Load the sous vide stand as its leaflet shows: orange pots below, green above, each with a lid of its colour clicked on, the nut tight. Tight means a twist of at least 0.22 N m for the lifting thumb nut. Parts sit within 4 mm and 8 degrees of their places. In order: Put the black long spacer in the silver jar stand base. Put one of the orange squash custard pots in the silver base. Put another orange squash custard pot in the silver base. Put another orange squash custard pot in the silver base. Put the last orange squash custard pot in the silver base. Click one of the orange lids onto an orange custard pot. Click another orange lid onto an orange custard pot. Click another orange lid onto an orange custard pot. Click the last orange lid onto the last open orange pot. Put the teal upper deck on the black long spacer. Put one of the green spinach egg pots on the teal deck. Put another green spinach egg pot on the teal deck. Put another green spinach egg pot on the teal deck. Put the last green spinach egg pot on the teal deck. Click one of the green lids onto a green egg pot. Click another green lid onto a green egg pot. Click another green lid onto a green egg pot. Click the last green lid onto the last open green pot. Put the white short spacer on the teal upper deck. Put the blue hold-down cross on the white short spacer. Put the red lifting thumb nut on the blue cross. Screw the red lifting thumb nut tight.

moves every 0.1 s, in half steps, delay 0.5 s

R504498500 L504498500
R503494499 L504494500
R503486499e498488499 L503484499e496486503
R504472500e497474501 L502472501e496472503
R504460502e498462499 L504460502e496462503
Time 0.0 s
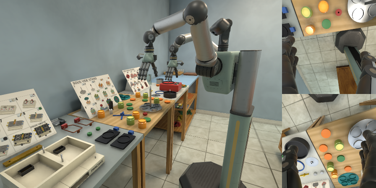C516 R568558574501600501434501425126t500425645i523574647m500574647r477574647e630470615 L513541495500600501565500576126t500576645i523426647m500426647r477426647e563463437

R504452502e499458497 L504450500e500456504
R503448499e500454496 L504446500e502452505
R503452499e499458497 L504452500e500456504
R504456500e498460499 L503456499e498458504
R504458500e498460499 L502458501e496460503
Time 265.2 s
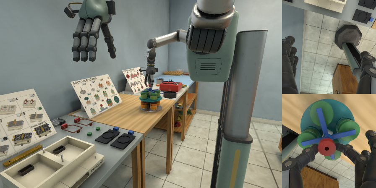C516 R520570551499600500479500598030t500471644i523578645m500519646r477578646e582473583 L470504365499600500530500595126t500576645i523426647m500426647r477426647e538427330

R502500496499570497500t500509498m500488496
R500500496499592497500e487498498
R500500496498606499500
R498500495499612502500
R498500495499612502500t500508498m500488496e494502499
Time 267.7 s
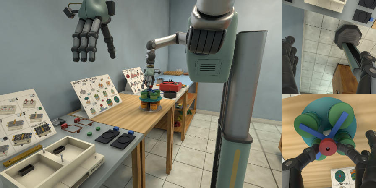C516 R519571550500600500429500430030t500473644i523578645m500521646r477578646e581479584 L470504365500600500530500595126t500576645i523426647m500426647r477426647e539427330

R506500496498600499500
R506500496498582499500
R505498496500548500500
hold
hold
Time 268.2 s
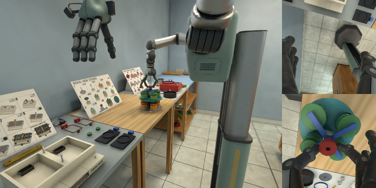C516 R519571551500600500404500528030t500473644i523578645m500521646r477578646e581479584 L470504365500600500530500595126t500576645i523426647m500426647r477426647e539427330

hold
R503498499500500500500
hold
R502498496
hold
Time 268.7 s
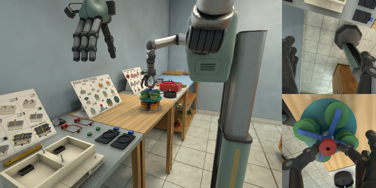C516 R519572551500600501429499570030t500473644i523578645m500521646r477578646e581480584 L470504365499600500530500595126t500576645i523426647m500426647r477426647e539427330

R503498499
hold
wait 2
R502498496500496500500t500504499m500490497
R501500494498492499500t500501500m500497500
R502500492498484499500t500499500m500501500
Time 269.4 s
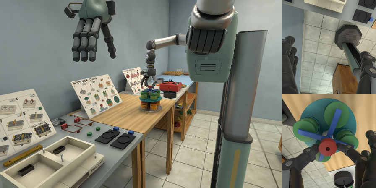C516 R519571551500600501429499570030t500473644i523578645m500520646r477578646e581480584 L470504365499600500530500595126t500576645i523426647m500426647r477426647e539427330

R501498494500474500500
R502498496502452501500t500498500m500500499
R502498496502428501500t500498500
R502498496500406500500t500496500m500501499e496492498
R503500499500392500500t500497500m500502500
R502498501500388500500t500499500
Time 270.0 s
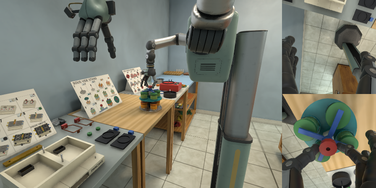C516 R519572551500600500423500564033t500472644i523578645m500523647r477578646e580480584 L470504365499600500530500595126t500576645i523426647m500426647r477426647e539427330

R503498499502386501500i500506497m500503500r500506497
R503498499502386501500i500513493m500504500r500514492e496494498
R502500501502386501500i500514492r500514492
R500498500502384501500i500513492r500513491
R503498499501386498500i500511492r500513491e494492499
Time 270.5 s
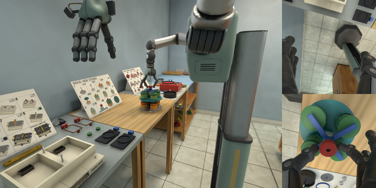C516 R519572550500600500401500488038t500469644i523578645m500525646r477578646e580479584 L470504365500600500530500595126t500576645i523426647m500426647r477426647e539427330

R503498499501386498500i500509494r500510492
R500500500502386501500i500507495r500507494
R503500499502388501500i500505496e498494499
R503498499502386501500
R503498499502386501500r500502498
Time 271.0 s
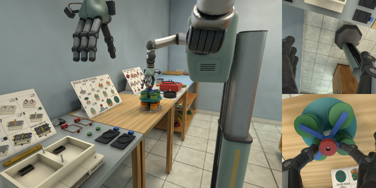C516 R519571550500600500463500407042t500469644i523593636m500529646r477593637e580478584 L470504365499600500530500595126t500576645i523426647m500426647r477426647e538427330

R503498499500384500500i500503497r500505496e496496498
R503498499500386500500
R500498500502386501500
R503500499502388501500e496494498
R503500499502388501500
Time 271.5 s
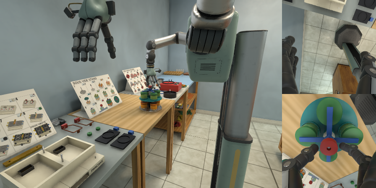C516 R519572550500600500565500424042t500469644i523600631m500529646r477598633e580478583 L470504365499600500530500595126t500576645i523426647m500426647r477426647e538427330

R501498498502388501500
R501498498502386501500e495490497
R503498499502386501500
R503498499501388498500
R503498499501386498500e493492496
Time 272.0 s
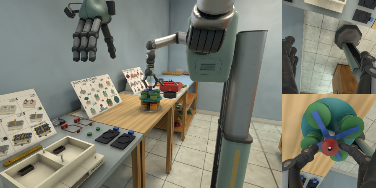C516 R519572550500600500599500511042t500469644i523600631m500529646r477601630e580477583 L470504365499600500530500595126t500576645i523426647m500426647r477426647e538427330

R503498499502388501500
R503498499502402501500
R503498499500418500500
R502500501500454500500
R502500501500484500500
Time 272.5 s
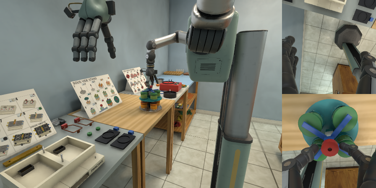C516 R519571550500600500526500596042t500469644i523600631m500529646r477602630e579474583 L470504365499600500530500595126t500576645i523426647m500426647r477426647e538427330

hold
hold
hold
hold
hold
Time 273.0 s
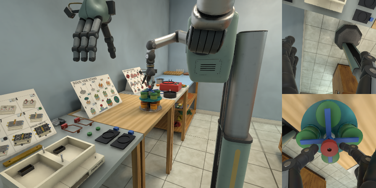C516 R519572550500600500458500591042t500469644i523600631m500529646r477602630e579474583 L470504365499600500530500595126t500576645i523426647m500426647r477426647e539427330

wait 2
R503498499t500503501i500502498m500498501
Rt500504501m500496501
Rt500504500
Rt500505500m500495500
Rt500505500i500503497m500494500
Rt500505500m500499500
Rt500501500m500496499
Rt500504498i500502498m500491497r500499500
Rt500507497i500499501m500486495r500496503
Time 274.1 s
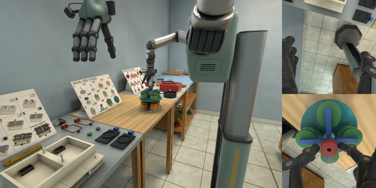C516 R519571550500600500458500591034t500474645i523599632m500525647r477602630e579474583 L470504365499600500530500595126t500576645i523426647m500426647r477426647e539427330

Rt500509497i500495504m500485495r500493506
R503498499499518502500i500494505r500494505e499492497
R503498499499550502500i500494505r500495503
R503498499500580500500i500495504r500496503
R504498500498602499500
R503498499498612499500i500497502r500495503
R503498499500616500500r500498501e497502501
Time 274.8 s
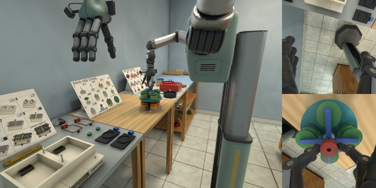C516 R519572550500600500460500592031t500475645i523596635m500523646r477594636e580474583 L470504365499600500530500595126t500576645i523426647m500426647r477426647e539427330

R504498500500614500500
R504498497499616502500r500498501
R504498497497616501500r500496502e498500499
R503498499498618499500
R503498499498616499500r500496502
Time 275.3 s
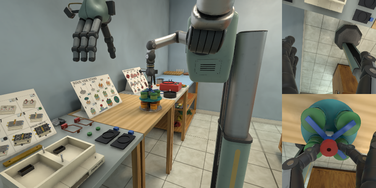C516 R519572551500600500544500590030t500475645i523588641m500523646r477588641e580476583 L470504365499600500530500595126t500576645i523426647m500426647r477426647e539427330

R502498496500618500500m500487496r500496502
R501498498500618500500e497502501
R501498498497618501500
R501496498497618501500r500497501e502502501
R501498498500616500500
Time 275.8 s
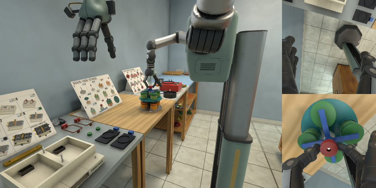C516 R520572551500600500600500502030t500475645i523587642m500523646r477584642e580477583 L470504365499600500530500595126t500576645i523426647m500426647r477426647e538427330

R501498498500616500500
R501496498498616499500e498498499
R500496500497618501500
R500498500499618502500
R502498501500616500500
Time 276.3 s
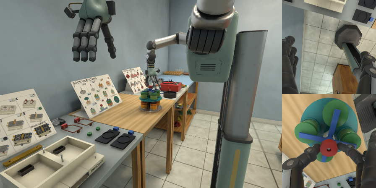C516 R520572551500600500547500411030t500475645i523587642m500523646r477580644e581478584 L470504365499600500530500595126t500576645i523426647m500426647r477426647e538427330

R502496501498616499500e497500501
R502498501498618499500
R502498501500616500500
R502496501499618502500e501498498
R502498501499616502500
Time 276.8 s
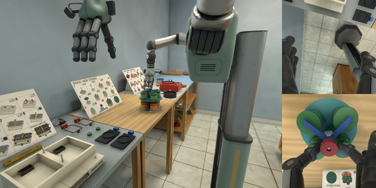C516 R520572550499600500442500418030t500475645i523587642m500523646r477579645e581479584 L470504365499600500531500595126t500576645i523426647m500426647r477426647e539427330

R502496501498610499500
R504496502498592499500
R504498502500564500500
R503498499500530500500
hold
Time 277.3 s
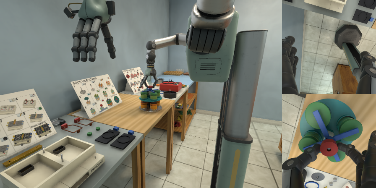C516 R519572550500600500401500515030t500475645i523587642m500523647r477579645e581480584 L470504365500600500530500595126t500576645i523426647m500426647r477426647e539427330

hold
R504496500502496501500t500507498m500490497r500499500
R504496500502492501500t500502499i500501500m500497499
R504496500500484500500t500499500m500501500r500501500
R504496502500474500500r500501500
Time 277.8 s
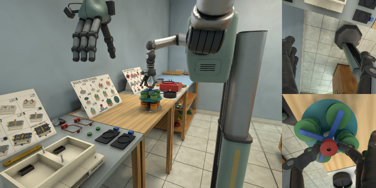C516 R519572550500600500427500569030t500475645i523587642m500523646r477579645e581481584 L470504365500600500530500595126t500576645i523426647m500426647r477426647e539427330

R504498502500452500500t500499500e498492499
R503498499500428500500t500499500m500501500
R501498498502408501500t500497500m500502500
R503500499502394501500t500496500m500503500
R503498499502388501500t500497500e498494499
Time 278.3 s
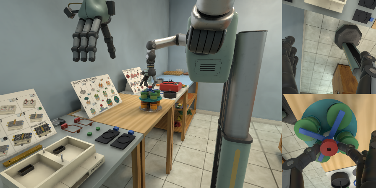C516 R520572550500600500421500562033t500474645i523587641m500525647r477579645e581481584 L470504365500600500530500595126t500576645i523426647m500426647r477426647e539427330

R501498498502386501500i500503498m500502500r500507497
R501498498503386499500i500509493r500514492
R503500499501388498500i500511492r500515491e494496499
R502498501500388500500i500511492r500512492
R502498501502386501500i500508494r500511491e499492497
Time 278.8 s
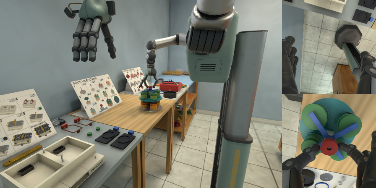C516 R520572551500600500401500487039t500471645i523587641m500527647r477579645e581480584 L470504365499600500530500595126t500576645i523426647m500426647r477426647e538427330

R503500499502384501500i500504496r500508493
R501498498502386501500i500502498r500506495
R503498499502386501500e496492498
R503498499502386501500
R503498499502386501500i500501499
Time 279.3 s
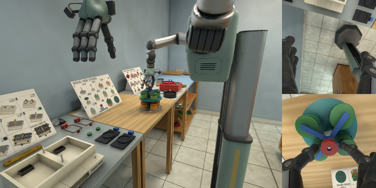C516 R520571551500600500464500407041t500470645i523599632m500529647r477595636e581478584 L470504365500600500530500595126t500576645i523426647m500426647r477426647e538427330

R503500499503388499500
R503498499503386499500e494492499
R503498499502386501500
R501498498502388501500
R501498498502388501500e496492498
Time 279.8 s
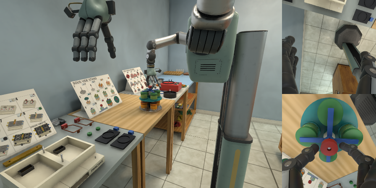C516 R520571551499600500566500425041t500470645i523602630m500529647r477602629e581478584 L470504365499600500530500595126t500576645i523426647m500426647r477426647e539427330

R502498501502388501500
R502498501502386501500
R503500499503388499500e494496499
R503500499503388499500
R501498498500384500500e498492499
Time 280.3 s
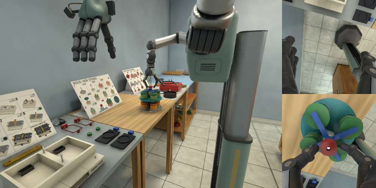C516 R520571550500600500598500522041t500470645i523603629m500529647r477602629e581476583 L470504365499600500530500595126t500576645i523426647m500426647r477426647e538427330

R503498499500390500500
R503498499502402501500
R503498499502420501500
R503498499500454500500e495494497
R503498499500484500500
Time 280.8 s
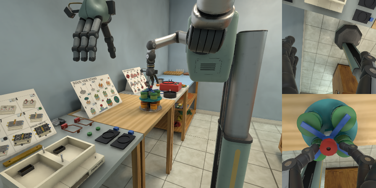C516 R520572551500600500527500596041t500470645i523603629m500529647r477602629e580475583 L470504365499600500530500595126t500576645i523426647m500426647r477426647e538427330

hold
hold
Rt500503500m500496500
Rt500505500m500494500
hold
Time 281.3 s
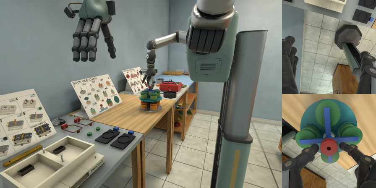C516 R520571551500600500458500591041t500470645i523603629m500529647r477602629e580474583 L470504365499600500530500595126t500576645i523426647m500426647r477426647e538427330

Rt500505500m500494500
Rt500501500m500498499
Rt500503499i500498501m500493498r500499501
Rt500507498i500495505m500488496r500494505
Rt500509497i500494505m500485495
R501500498500518500500i500494505m500486496r500494505
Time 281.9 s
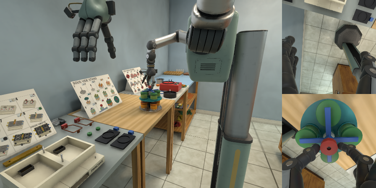C516 R520571551499600500459500591033t500474645i523602629m500525647r477602629e580474583 L470504365499600500530500595126t500576645i523426647m500426647r477426647e538427330

R501500498500550500500i500492506r500494505
R501500498500580500500i500495504r500493505
R500500500498602499500i500498502r500493505e496502500
R500500500497612501500m500486496r500494504
R500500500499616502500r500494504
R501500498500616500500i500499500e497500501
R500500500498618499500
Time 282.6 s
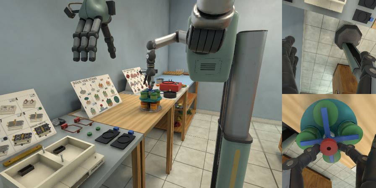C516 R520572551500600500483500599031t500475645i523590639m500523646r477595636e580475583 L470504365499600500530500595126t500576645i523426647m500426647r477426647e538427330

R500500500498618499500i500497502
R502500501499620502500i500495503e500502500
R502500501499616502500
R502500501497618501500i500498501
R502500501498618499500i500499501
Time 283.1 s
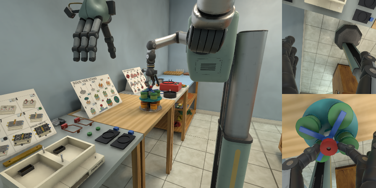C516 R520572550500600500577500563031t500475644i523588640m500523646r477586642e580476583 L470504365499600500530500595126t500576645i523426647m500426647r477426647e538427330

R502500501500618500500e497502501
R502500501500618500500
R502500501497618501500i500503498e500502500
R502500501497616501500
R504500502500616500500
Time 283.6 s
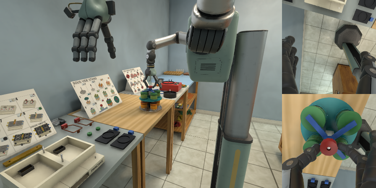C516 R520572550500600500591500459031t500475644i523584643m500523646r477585642e580478584 L470504365499600500530500595126t500576645i523426647m500426647r477426647e538427330

R503500499500618500500e497502501
R503500499498618499500i500499500
R503498499498616499500
R503500499498618499500i500498501e496500498
R503500499499618502500i500496502
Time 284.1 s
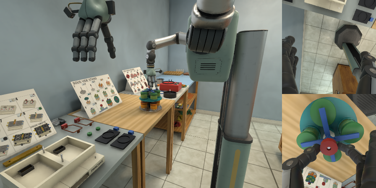C516 R519572550500600500504500400031t500475644i523586642m500523646r477585642e581479584 L470504365499600500530500595126t500576645i523426647m500426647r477426647e538427330

R503498499499618502500
R503498499498616499500e496500500
R503500499498616499500i500497501
R503500499500608500500
R503498499499592502500i500497501
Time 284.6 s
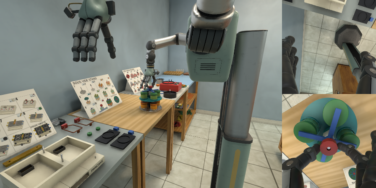C516 R519572551500600500412500452031t500475644i523585642m500523646r477585642e581479584 L470504365500600500531500595126t500576645i523426647m500426647r477426647e539427330

R501498498499564502500
R501498498500530500500
hold
hold
hold
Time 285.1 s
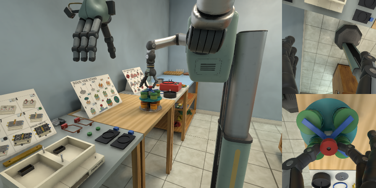C516 R520572551500600500415500553031t500475644i523580644m500523646r477585642e581481584 L470504365499600500530500595126t500576645i523426647m500426647r477426647e538427330

hold
R503498499500496500500t500504499m500493498e498492499
R501500498499492502500t500501500m500499500
R501500498500484500500t500499500m500501500
R501498498500474500500
R501500498500452500500t500499500m500501500
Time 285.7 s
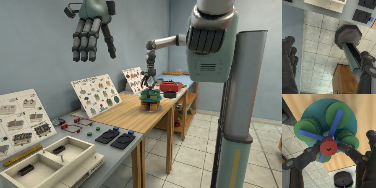C516 R520572551500600500428500569031t500475644i523579644m500523646r477585642e581481584 L470504365499600500530500595126t500576645i523426647m500426647r477426647e538427330

R503500499500428500500t500499500
R503498499502408501500t500496500m500503500e496494498
R503498499502396501500t500497500
R503498499502386501500
R503500499502386501500i500510495m500502500r500507495e496494498
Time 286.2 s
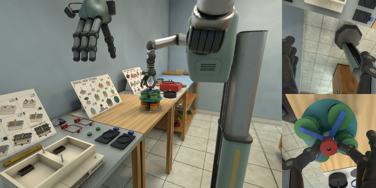C516 R519572550500600500417500556034t500473645i523579644m500525647r477585642e581480584 L470504365499600500530500595126t500576645i523426647m500426647r477426647e539427330

R502500501503388499500i500514492r500512491
R502498501503386499500i500514492r500513491
R503498499500386500500i500513491r500511491
R503498499500386500500i500511492r500507494e500496500
R503500499502388501500r500504496
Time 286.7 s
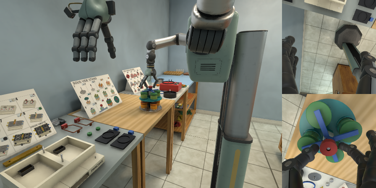C516 R519572550499600500406499467040t500470645i523579644m500527647r477585642e581479584 L470504365499600500530500595126t500576645i523426647m500426647r477426647e538427330

R501498498502386501500i500505496e493488496
R501498498502388501500r500502499
R503498499502386501500
R503500499502386501500
R502498501502386501500e496492498
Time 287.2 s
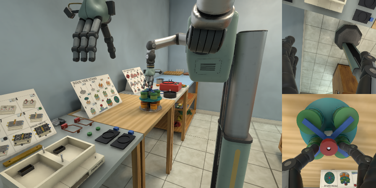C516 R520572551500600500485500401041t500470645i523599632m500528647r477600631e581479584 L470504365500600500530500595126t500576645i523426647m500426647r477426647e538427330

R502498501502386501500
R503498499502386501500
R503500499502388501500
R501498498502388501500e495490497
R501498498502386501500
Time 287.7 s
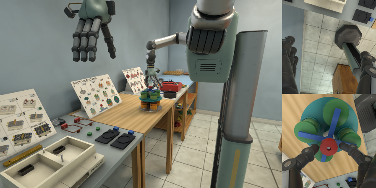C516 R519572550500600500580500440041t500470645i523602630m500528647r477603629e581477583 L470504365499600500530500595126t500576645i523426647m500426647r477426647e539427330

R503498499502388501500
R503500499503388499500
R503498499503386499500e494492499
R503498499502386501500
R503498499500388500500e498492499
